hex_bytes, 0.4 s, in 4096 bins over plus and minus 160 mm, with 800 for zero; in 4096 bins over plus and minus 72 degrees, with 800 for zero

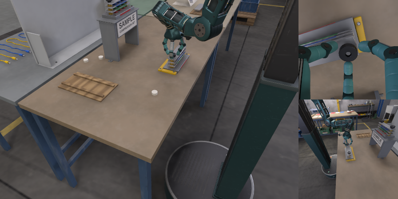R 116 541 1009, 1 100 0, -96 1 -28, 43, tips 0 -30 152, 26 15 152, -26 15 152. Base. Camera 1442, -1 65 76, 100 2 0

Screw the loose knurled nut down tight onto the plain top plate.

8068008057FE7FB3BFB1980080080080380B80D800800800800800800
